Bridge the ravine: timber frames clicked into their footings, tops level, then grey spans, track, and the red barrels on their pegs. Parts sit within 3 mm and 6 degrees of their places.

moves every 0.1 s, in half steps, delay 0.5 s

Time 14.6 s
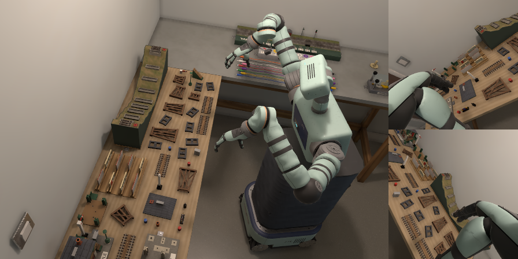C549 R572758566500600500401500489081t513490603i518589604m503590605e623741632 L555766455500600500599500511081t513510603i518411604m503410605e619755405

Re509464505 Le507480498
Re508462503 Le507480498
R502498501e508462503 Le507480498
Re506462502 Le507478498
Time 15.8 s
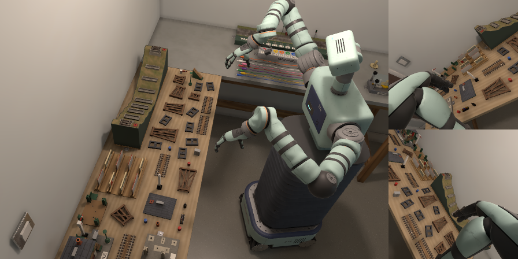C549 R572758566500600500401500489081t513490603i518589604m503590605e629719636 L555766455500600500599500511081t513510603i518411604m503410605e625742403

hold
hold
hold
hold
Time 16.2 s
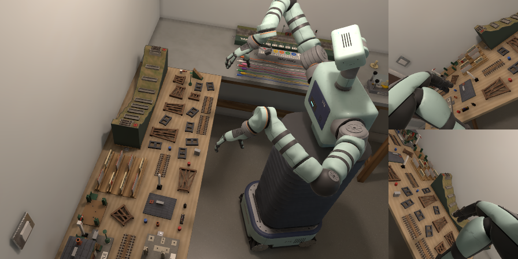C549 R572758566500600500401500488081t513490603i518589604m503590605e630714636 L555766455500600500599500511081t513510603i518411604m503410605e626739402

Rm500499500
Ri498500500m500487500
Ri497500500m500460488
Ri496500500m501454471
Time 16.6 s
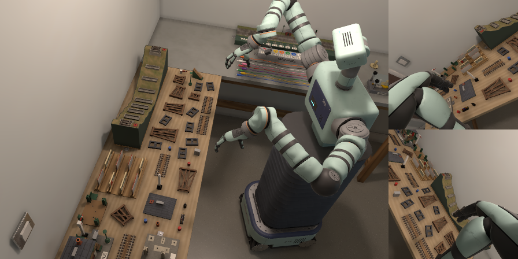C549 R572758566500600500401500489081t513490603i518589604m503590605e629714636 L555766455500600500599500511081t513510603i518411604m503410605e627738402

Ri497500500m502465461
Rm502484469
Ri499500500m501495484
hold
hold
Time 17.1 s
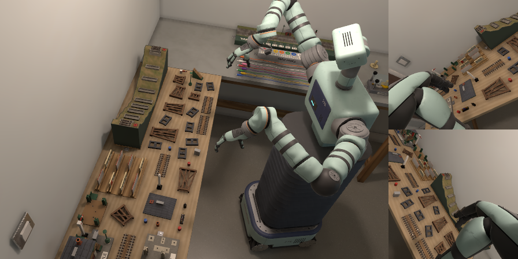C549 R572758566500600500401500489073t513490603i516589604m503561600e630714636 L555766455500600500599500511081t513510603i518411604m503410605e627738402

B502499499
B510497495
B520494488
B531491482
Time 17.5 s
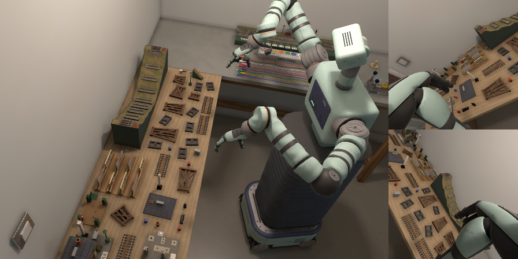C549 R572758566500600500401500489061t513490603i513589604m505537563e630714636 L555766455500600500599500511081t513510603i518411604m503410605e627738402

B540488478
B548485474
B554483470
L501496504 B558482467
